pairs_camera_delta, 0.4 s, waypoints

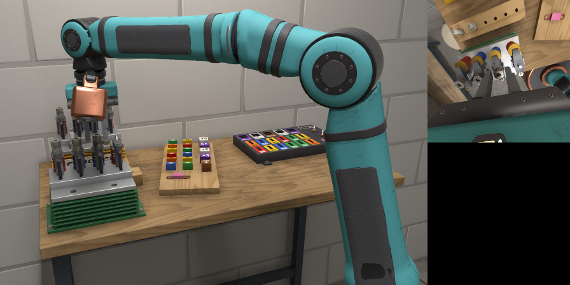R -277 -19 1017, 0 94 35, 96 -10 26, 28. Base. Camera 531, 0 -94 -35

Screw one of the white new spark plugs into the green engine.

position x=+0 y=+0 z=+0 rotation rx=+0.0 ry=+0.1 rz=+0.0 grip=-28 | base forward=+0 left=+0 turn_left=+0.0
